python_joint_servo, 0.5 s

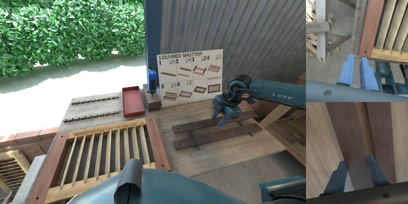R joints 91 75 -105 109 -95 77 -60, 401 -379 53, 0 0 -100, -100 -7 0, 39. L joints 131 101 -109 134 -79 111 -143, 259 385 205, 0 -1 -100, 0 -100 1, 13. Torso joints 411. Base. Head -9 43. Camera 111 -13 494, 72 -11 -68, -15 -99 0
right.servo_j([1.590, 1.314, -1.836, 1.897, -1.651, 1.337, -1.048])
right.gripper.move(0.039)
left.servo_j([2.288, 1.766, -1.896, 2.346, -1.381, 1.929, -2.504])
left.gripper.move(0.013)
torso.move(0.411)
base.move(0.000, 0.000, 0.000)
head.move(-0.152, 0.751)

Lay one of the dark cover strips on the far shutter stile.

right.servo_j([1.628, 1.019, -1.826, 1.979, -1.628, 1.373, -0.679])
right.gripper.move(0.030)
left.servo_j([2.285, 1.768, -1.897, 2.348, -1.385, 1.925, -2.505])
torso.move(0.412)
